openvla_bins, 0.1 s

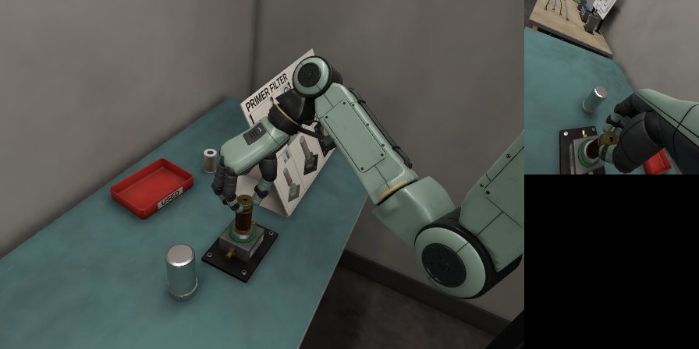R -33 49 713, -8 77 63, -93 16 -32, 21, tips 21 36 148, 32 74 149, 8 77 150, -13 52 67. Camera 636, 9 -77 -63

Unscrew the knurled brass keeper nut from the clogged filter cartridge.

128 128 128 129 119 121 13 128 128 128 128 128 128 128 128 128 128 128 128
